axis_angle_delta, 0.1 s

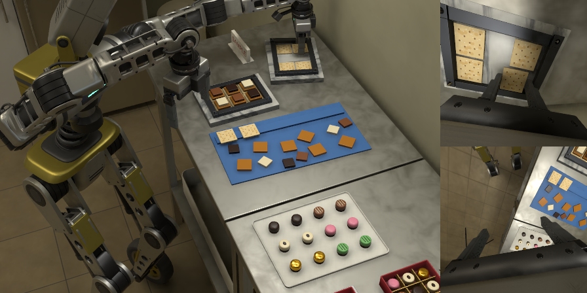R 403 22 315, 0 0 -100, 0 100 0, 110. L 295 722 40, 0 0 -100, -62 79 0, 49. Base. Camera 1203 -875 1329, -45 57 -69, 81 59 -4

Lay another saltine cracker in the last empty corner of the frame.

right position: 0.0 0.0 0.0
left position: 0.1 0.0 -0.6; rotation: -0.36 -0.82 0.44 0.1; gripper: 4.5
base: 0.0 0.0 0.0
